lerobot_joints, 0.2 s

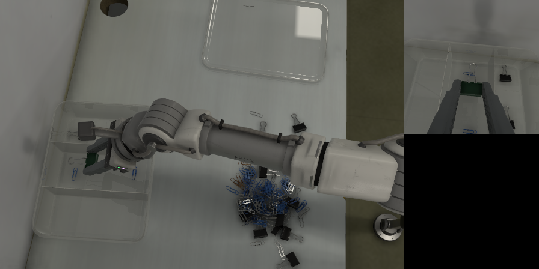R joints -95 80 -39 29 -127 -41 -23, 58 842 93, -2 61 -79, 100 4 0, 31. Torso joints 231. Camera -196 608 932, 36 4 -93, 11 -99 0
{"j1.pos": -95.3, "j2.pos": 79.7, "j3.pos": -38.8, "j4.pos": 29.5, "j5.pos": -126.6, "j6.pos": -41.2, "j7.pos": -23.1, "grip.pos": 39, "t1.pos": 230.7}

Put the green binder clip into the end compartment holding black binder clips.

{"j1.pos": -95.1, "j2.pos": 79.6, "j3.pos": -39.1, "j4.pos": 28.7, "j5.pos": -126.8, "j6.pos": -42.0, "j7.pos": -22.7, "grip.pos": 27, "t1.pos": 230.7}
